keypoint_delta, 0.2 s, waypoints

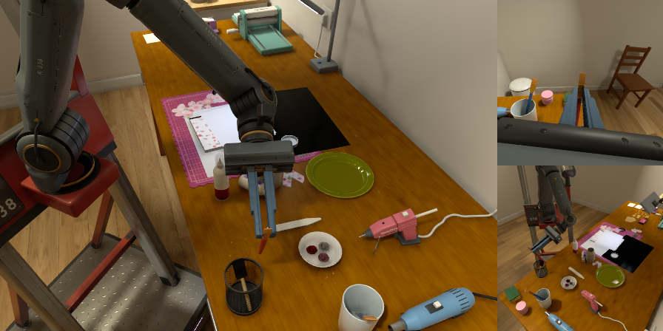R 29 536 428, 7 38 -92, -100 0 -8, 12. Camera 1555, 0 67 74, 100 0 0

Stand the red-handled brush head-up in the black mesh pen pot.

R484493486493495498504495499
